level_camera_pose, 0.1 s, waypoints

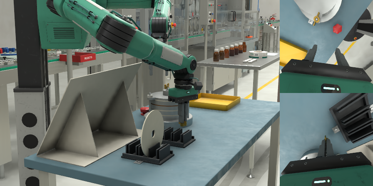R 158 421 1560, -1 100 0, -78 0 -63, 3. L 83 297 1888, 0 100 0, -98 0 18, 59. Base. Camera 477, 0 20 98, 100 0 0
R540605640499600500422500437003 L521574722500600500402500518059 B500500500

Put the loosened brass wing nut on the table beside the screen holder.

R541610640500600500419500442000 L521574722500600500401500517059 B501501500
